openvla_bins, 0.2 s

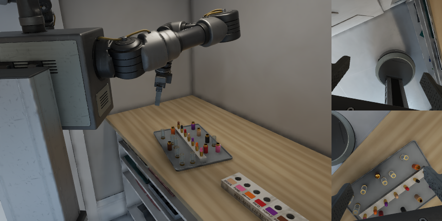R -32 -65 1229, -14 83 54, 7 -54 84, 110. L -565 -262 1364, 5 93 38, 99 -1 -12, 110. Camera 675, -5 -93 -38

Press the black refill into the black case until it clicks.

144 139 127 123 181 154 255 128 128 128 128 128 128 255
